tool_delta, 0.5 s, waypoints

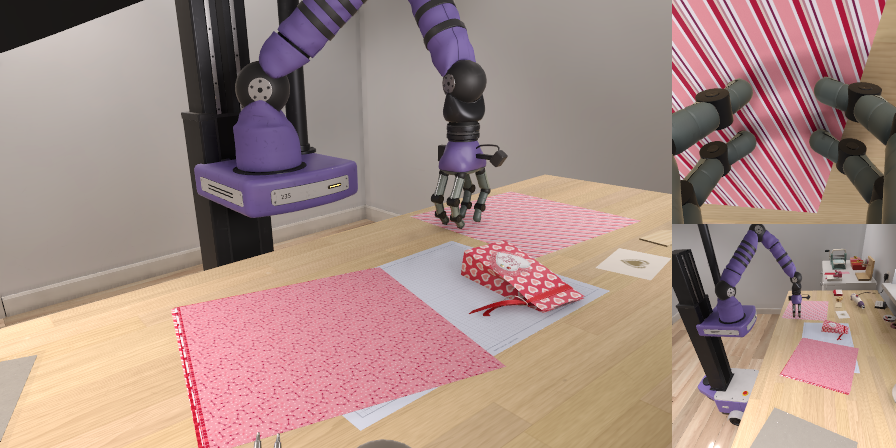R 227 301 959, 0 100 0, -76 0 -65, 36, tips 18 -26 147, 18 26 146, -18 24 146, -18 -27 147. Camera 1076, -2 30 95, 100 5 0

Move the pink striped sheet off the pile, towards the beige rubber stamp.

R509491502500500502504t500497500i500503501m500504500r500489502
